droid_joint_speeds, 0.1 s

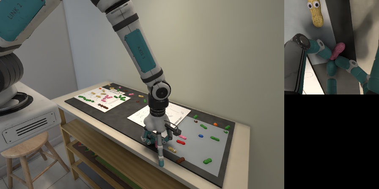R joints 43 37 114 1 27 -156, 419 -328 9, 4 -2 -100, -37 93 -3, 12, tips 0 -14 132, 112 -37 130, 8 12 132, -8 11 132, -112 -37 130. Torso joints 669. Base. Camera -5 -543 453, 74 52 -43, 58 -81 3

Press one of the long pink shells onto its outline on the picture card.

[0.00, 0.00, 0.00, 0.00, 0.00, 0.00, 0.94, 0.000, 0.000, 0.000, -0.012, 0.001, 0.003, 0.000, 0.000, 0.000, 0.000, 0.000, 0.000, 0.017, -0.001, 0.006, 0.000, 0.000, 0.000, 0.00]
